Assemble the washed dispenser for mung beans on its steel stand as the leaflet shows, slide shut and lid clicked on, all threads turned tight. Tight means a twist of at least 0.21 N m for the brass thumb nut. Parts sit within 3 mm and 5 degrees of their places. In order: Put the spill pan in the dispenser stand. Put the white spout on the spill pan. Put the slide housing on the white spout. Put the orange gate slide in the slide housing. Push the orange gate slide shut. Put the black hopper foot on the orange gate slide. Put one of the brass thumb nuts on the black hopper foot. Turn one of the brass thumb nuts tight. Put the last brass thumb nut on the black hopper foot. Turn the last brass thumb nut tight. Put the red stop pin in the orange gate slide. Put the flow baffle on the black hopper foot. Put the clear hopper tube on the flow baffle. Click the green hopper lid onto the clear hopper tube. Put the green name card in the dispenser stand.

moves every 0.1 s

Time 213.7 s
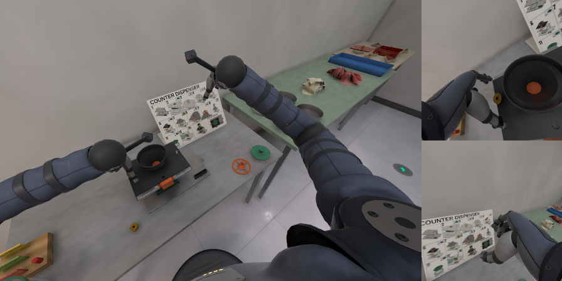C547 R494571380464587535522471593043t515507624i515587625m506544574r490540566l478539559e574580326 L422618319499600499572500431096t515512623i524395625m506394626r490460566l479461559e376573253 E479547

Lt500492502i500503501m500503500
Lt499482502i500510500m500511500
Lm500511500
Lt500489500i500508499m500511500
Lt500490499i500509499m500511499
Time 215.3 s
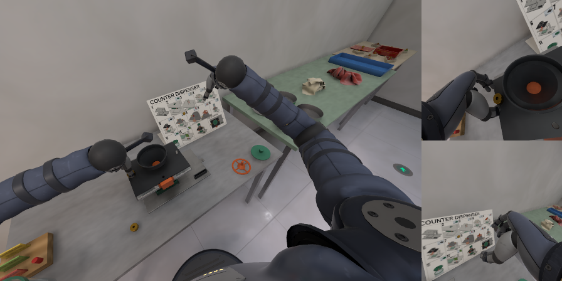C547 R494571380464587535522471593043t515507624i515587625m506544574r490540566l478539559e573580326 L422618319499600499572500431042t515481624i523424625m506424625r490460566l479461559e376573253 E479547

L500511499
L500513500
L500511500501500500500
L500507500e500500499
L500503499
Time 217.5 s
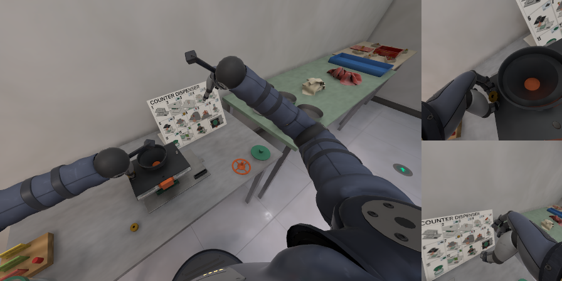C547 R494571380464587535522471593043t515507624i515587625m506544574r490540566l478539559e574581326 L422624318499600499570500428019t516472624i524436625m506438625r490460563l479461556e376575252 E479547

L500499500500514500500t503467486i497517494m499514493r500500497l500499498
L501499500500515500500t503464484i497519493m500515493r500500497l500500498
L501500501500515500500t503464484i497521492l500500498
L501499501501515500500r500499497l500499498
L502499501501515499500l500499498
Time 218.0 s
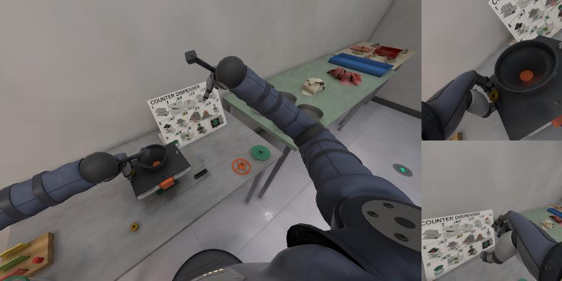C547 R494571380464587535522471593043t515507624i515587625m506544574r490540566l478539559e574581326 L422624318498600500548501412018t517471624i523436626m506441624r490460559l479460553e372573245 E479547

L503499501500515499500
L503499501500516500500
L503499501500516500500t500464484m499512494r499499499l500499499e494493490
L504499501500516500500
L504499501500516500500t498464484m499511495
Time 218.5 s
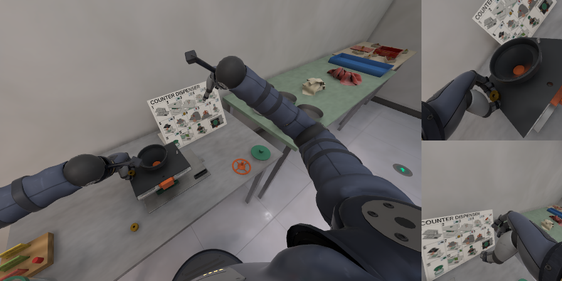C547 R494571380464587535522471593043t515507624i515587625m506544574r490540566l478539559e574581326 L422624318498600500522500402017t520471624i523435626m505442624r490458557l478458551e369570239 E479547

L503499500500516499500t497464484m500510495r500498499
L503499500500515499500
L504499500501510500500
Lt496465484i498523491
hold
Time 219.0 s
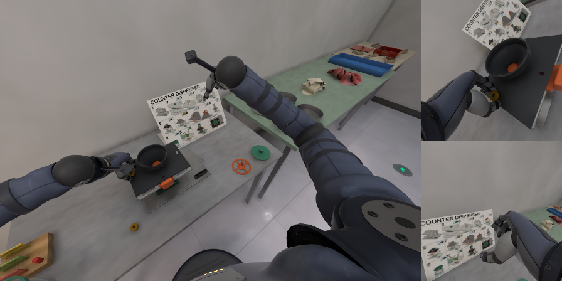C547 R494571380464587535522471593043t515507624i515587625m506544574r490540566l478539559e574581326 L422624318498600501503501400017t520471624i522435626m505443624r490457556l478458551e367569235 E479547

hold
Lt495465484
hold
Lt494465483
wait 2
L501499500500500500500t494465484m500509495
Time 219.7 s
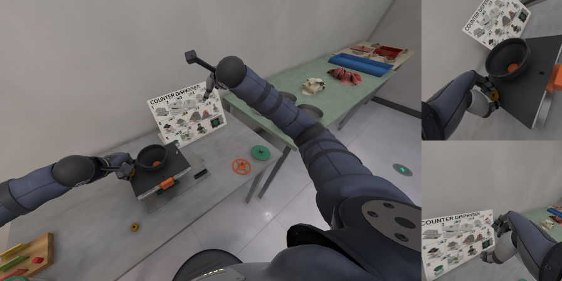C547 R494571380464587535522471593043t515507624i515587625m506544574r490540566l478539559e574581326 L422624318498600501504501400017t518470624i522435626m505442624r490457556l478458551e367569235 E479547

hold
hold
Lt503467485i498526490m500509496
Lt514482492i498522492m500510495
L504500495m500514494
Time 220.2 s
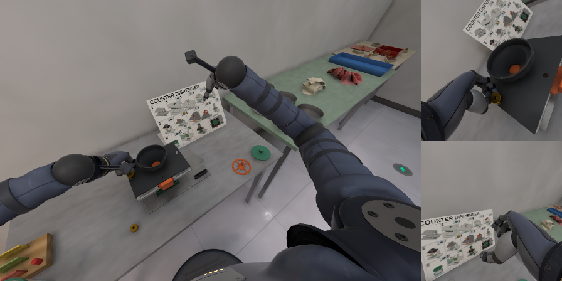C548 R494572379464587535522472593043t515507624i515587625m506544574r490540566l478539559e574580325 L421623319498600502504502400000t507448616i525442625m506443624r490457556l478458551e367569234 E479547

Lt512486494m500516493
Lt511486493i495519493
Lt510492496i496515494m496513494r500500501l500500501
Lt507510503i498503498m496501498r500502504l501502503
Lt504529506i500490499m497488501r500503508l501501505
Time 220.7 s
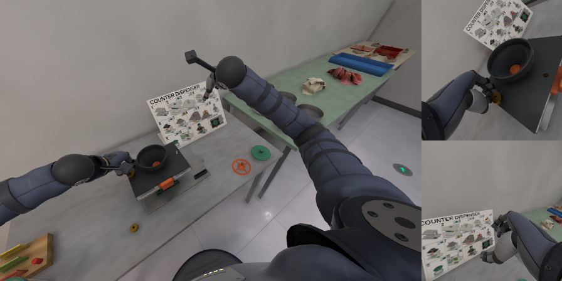C548 R494572379464587535522472593043t515507624i515587625m506544574r490540566l478539559e574580325 L421623319498600502504502400000t508448616i523440625m506441625r490458558l478459553e367569235 E479547

Lt503533507i501486500m500482502r500502505l500502504
Lt505538508i501485501m500485502l500501503
Lt508537508i500493501r500500502
Lt513525503m500499499l500500502
Lt504502501i500501500r500500502
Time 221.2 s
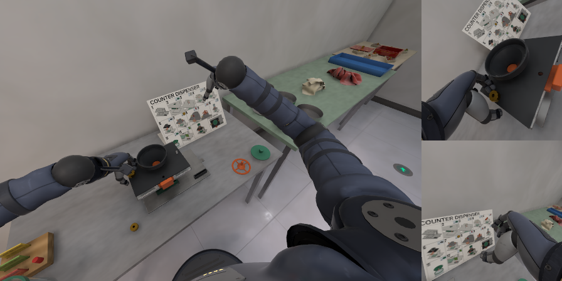C547 R494571380464587535522471593043t515507624i515587625m506544574r490540566l478539559e573581326 L422623318498600501503501400050t517491624i523426626m506425626r490460564l478461557e367569235 E479547

Lt500493500r500500502l500500502
Lt498490500r500500502
Lt499493500l501500501
Lm500501500
hold
hold
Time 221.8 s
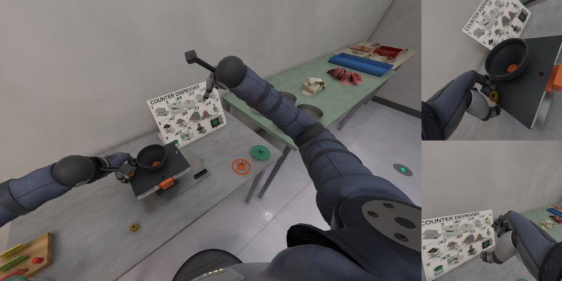C547 R494571380464587535522471593043t515507624i515587625m506544574r490540566l478539559e574581326 L422624318498600501503501400039t515480624i524427626m506426626r490460566l479461559e367569235 E479547

L500500500500497500500
L501500500499480499500
L503500500499460499500
L503500501500450500500e521516540
L502499501500452501500
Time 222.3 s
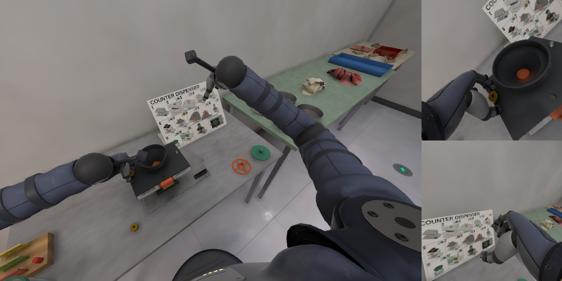C547 R494571380464587535522471593043t515507624i515587625m506544574r490540566l478539559e574581326 L422624318500600500551500414038t515480624i524427626m507427626r490460566l479460559e372574246 E479547

L501499500500470501500
L500499500500489501500
hold
hold
Lt500497501i500505500m500505500
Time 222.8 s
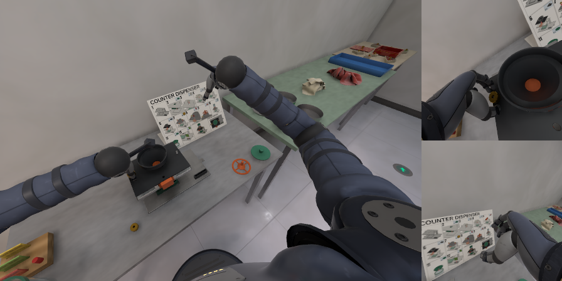C547 R494571380464587535522471593043t515507624i515587625m506544574r490540566l478539559e574581326 L422623319499600500572501431038t515480624i524427626m507427626r490460566l479460559e377577253 E479547

Li500506500m500506500
Lt500496500i500506499m500506499
Lt500494500i500506500m500506500
Lt500494500i500505500m500506500
Li500504500m500505500
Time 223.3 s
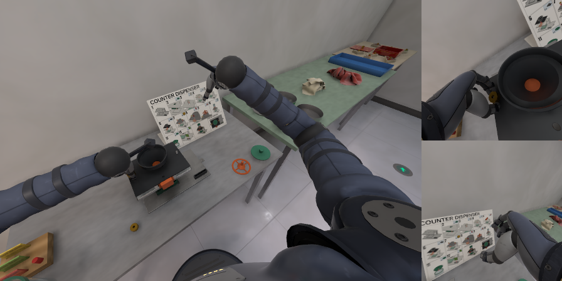C547 R494571380464587535522471593043t515507624i515587625m506544574r490540566l478539559e574581326 L422623319499600499572501431024t515474625i524435626m506436626r490460566l479460559e376576252 E479547

Lt499500500i500500499m500506500
Lt501486496i499507498m499507497r500500499l500500499
Lt503471490i498514496m499513494r500500497l500500497
Lt503469488i498515495m499513492
L500500499500501500500t503473490i498513496m500512494r500500497
L500500500500506500500t504469488i497515495m499515493r500500497l501499498
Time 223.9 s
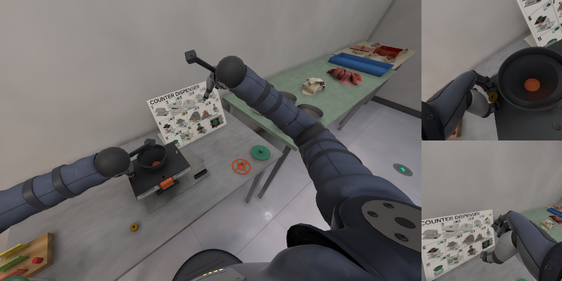C547 R494571380464587535522471593043t515507624i515587625m506544574r490540566l478539559e574581326 L422623318499600499572501430019t515471624i525437625m506438625r490460563l479460556e376576252 E479547

L500500500500511500500i497516495l501499498
L500500500500514500500t504468487i497516494r500500497l501499498
L500500500500515500500i497517494m500515493r500500497l500500498e491492488
L500500500500515500500t502467486l500500498
L500500500500514500500t501464484i496519493m501516492r500499497l500500498
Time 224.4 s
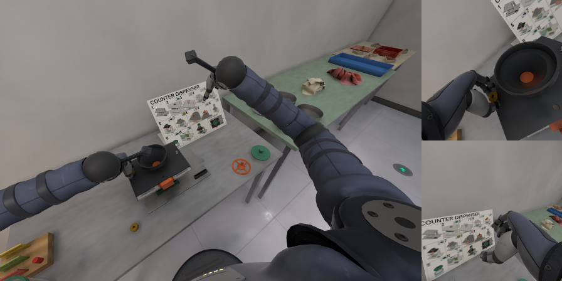C547 R494571380464587535522471593043t515507624i515587625m506544574r490540566l478539559e574581326 L422624318498600500552501415018t519471624i524437625m505440625r490460559l479459553e372574247 E479547

L500500500500514499500i497520492l500499498
L501500500500515499500t498464483
L501500500500515500500r499499499
L502499500500514500500t494464484m499514493
L503499500500509500500
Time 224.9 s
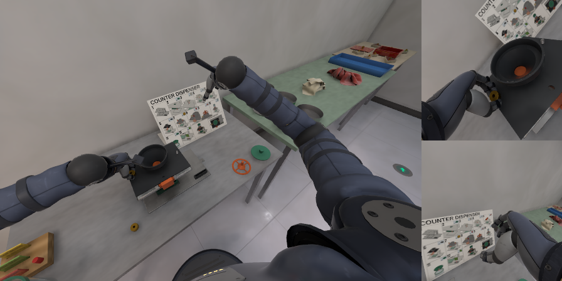C547 R494571380464587535522471593043t515507624i515587625m506544574r490540566l478539559e574581326 L422624318499600500528500404016t524470624i525436626m506441624r490458556l478458551e369572240 E479547

Lt491464484i495521492r500498499
hold
Lt490465484
hold
Lt489465483i498522491
hold
Lt488465483
hold
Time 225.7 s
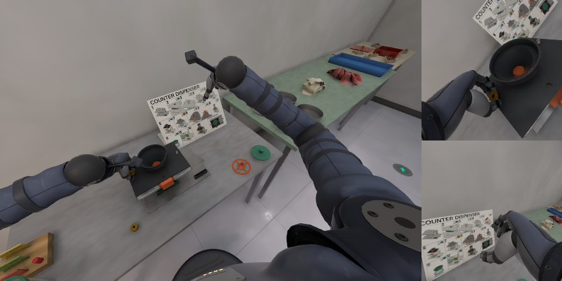C547 R494571380464587535522471593043t515507624i515587625m506544574r490540566l478539559e574581326 L422624318499600500526500403016t523470624i524436626m505441624r490457556l478458551e369572240 E479547

L502499500500502500500t486465483
hold
hold
Lt492472489i498516495m501510495
Lt496490498i499506499m500504499
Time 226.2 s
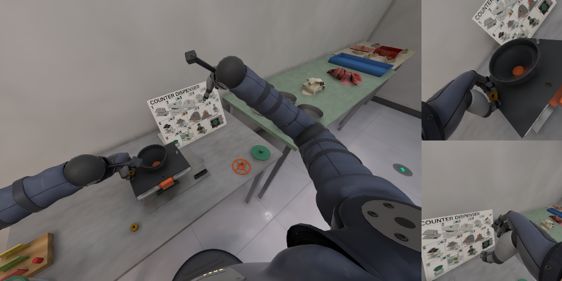C547 R494571380464587535522471593043t515507624i515587625m506544574r490540566l478539559e574581326 L422624318499600500525500403017t521470624i524436626m505440625r490457556l478458551e369572240 E479547

Lt501501500i500499500m500499500
Lt501502500i499498500m500498500
Lt500503499i500497499m500497499
L501500500500500500500t499503500i500496500m500497500
Lt496508500i500492500m500488500r500502504l500500503
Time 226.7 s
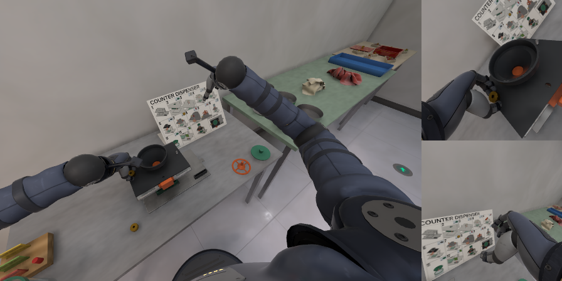C547 R494571380464587535522471593043t515507624i515587625m506544574r490540566l478539559e574581326 L422623318499600500525500403026t522475624i524431626m505436625r490457556l478458551e369572239 E479547

Lt495506500i500495500m501487500r500501503l500501503
Lt495504500m502491500r500502507l501502506
Lm501498500r500501504l500501503
Lt498500500m501502500r500500504l500500503
Lr500500502l500500502
L500500500m500501500r500500502
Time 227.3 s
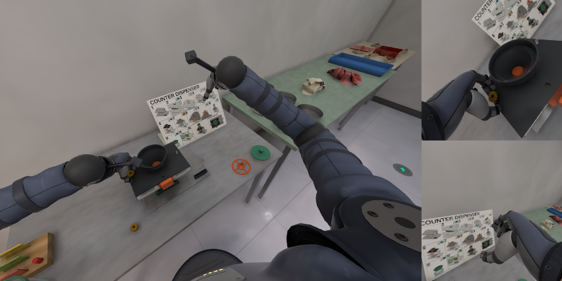C547 R494571380464587535522471593043t515507624i515587625m506544574r490540566l478539559e574581326 L422624318499600500525500403038t516480624i524427626m506426625r490459563l478460557e369572240 E479547

hold
Lr500500502l500500501
Lr500501501
Lr500501501
R499500498t500505500i501496500 L500498500l501501501
R493502492500497498500i501495500 L500491500
R486505484500494496500t500505500i500495500 L500485500
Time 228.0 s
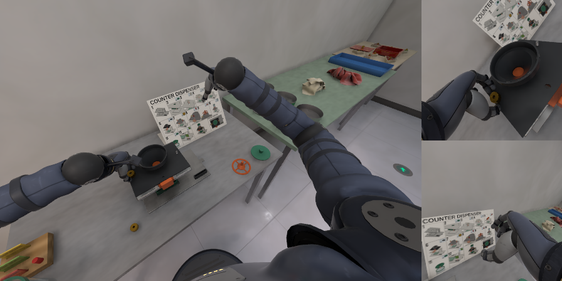C547 R492572377465587534518471594037t515511624i515583625m506544574r490540566l478539559e573581326 L422621318498600500525500403038t515480624i524427626m506427625r490460566l479461560e369571240 E479547

R478508474500491495500t500504500i500495500 L499485499500499501500
R471511467501489493500t500504500i500495500 L497489499500497502500
R468514463501488492500t500499500i500499500 L489493498501493505500e499493502
R468515462501487492500t500504500i500495500 L478496496501490507500
R468516462501487493500t500502500i500499500e480503503 L465500494500488508500
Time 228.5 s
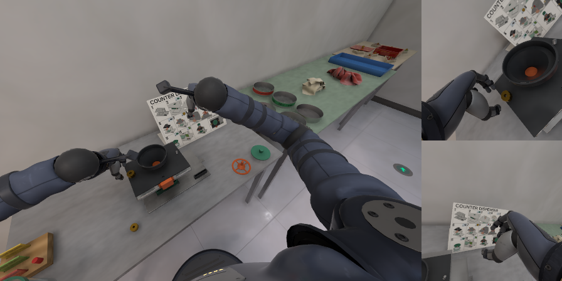C547 R477579358470591528493468595030t515515624i515577625m506544574r490540566l478539559e564583327 L415616317490600500536504407038t515480624i524427626m506427625r490460566l479461560e368568240 E479547

R468516462501487493500t500505500i500495500e478504502 L456502493501487509500
R468517462502487493500t500501500i500501500e475504501 L451504492501487509500
R468519462502487493500e474505500 L451506493501488509500
R469520463501487493500t500499500e473506499 L451508494501490508500
R470520463501487493500e472505498 L451509495501491508500
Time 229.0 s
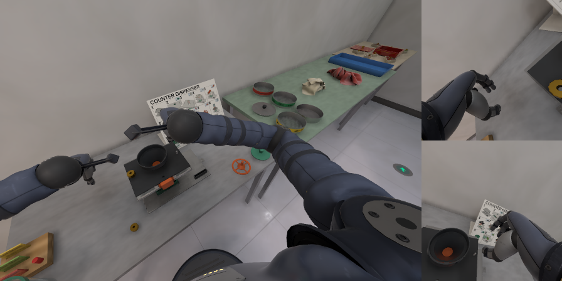C547 R459590337476594525466468589029t515517624i515577625m506544574r490540566l478539559e551586328 L387620313475597498554512417038t515480624i524427626m506427625r490460566l479461560e365566230 E479547

R470521463502487493500e471505497 L451509495501491508500
R470522463502487493500e471507495 L451510495500491508500
R470524463501487493500e471506494 L451510494500492508500
R471525464501487493500 L452510494501493508500
R472525464501487493500 L453510493502493508500
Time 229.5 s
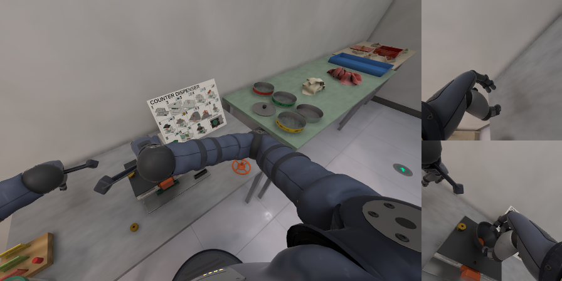C547 R443603316484596523441472576029t515517624i515577625m506544574r490540566l478539559e534589325 L360625310461592494564522427038t515480624i524427626m506427625r490460566l479461560e363567222 E479547

R473527464500487493500 L454509493502494508500
R474528465500487493500 L458507493502495507500
R475529466500487494500e476505489 L465505494502496506500
R476532466500487494500 L474503495501497505500
R478534467499487494500 L482503496501498504500
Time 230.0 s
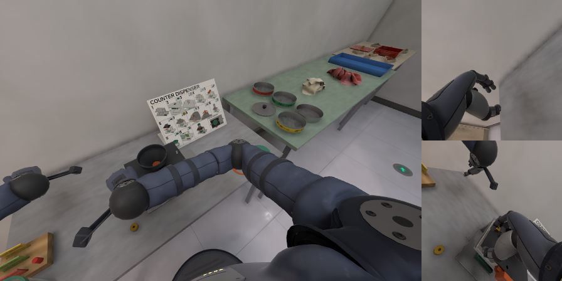C547 R431618299491597521423479561029t515517624i515577625m506544574r490540566l478539559e520593318 L341628307452588493567531432038t515480624i524427626m506427625r490460566l479461560e363568218 E479547

R480536469498487494500 L490502498
R483539472497487494500 Le500498502
R488543477495488495500
R493544482493489495500e501512491
R498542489492492497500e507511495
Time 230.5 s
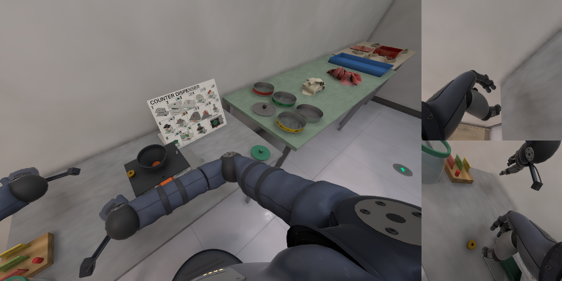C547 R423641284498599513409493542029t515517624i515577625m506544574r490540566l478539559e515600311 L338629306451587493567533433038t515480624i524427626m506427625r490460566l479461560e363567217 E479547

R502537495491495498500
R504529500492497499500
R504520502493498500500
R502510502496499500500
hold
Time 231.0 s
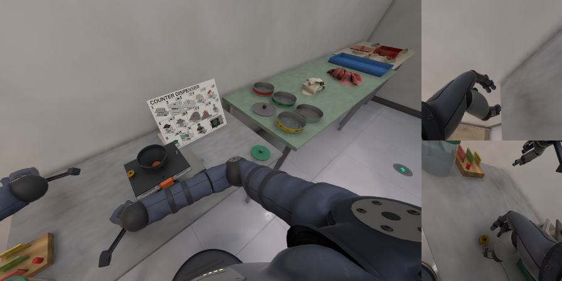C547 R424655283500600500407500536029t515517624i515577625m506544574r490540566l478539559e520604310 L338629306451587493567533433038t515480624i524427626m506427625r490460566l479461560e363567217 E479547

R500500500
hold
hold
R501502500
R501504500
R500505501
